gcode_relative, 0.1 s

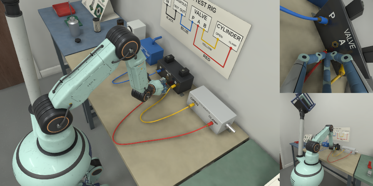R 585 171 25, 80 40 -44, 57 -72 40, 0, tips 0 -10 143, 5 2 141, -7 6 142. Base. Camera 45 -589 924, 31 61 -73, 90 -43 2

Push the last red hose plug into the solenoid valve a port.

G91 G1 X-0.8 Y0.7 Z3.7 A0.4 B-0.7 C-0.2 S0.0
M100 (thumb) 0.0 0.9 -0.4
M100 (index) -1.1 -0.8 -0.3
M100 (middle) 1.1 -0.2 0.1
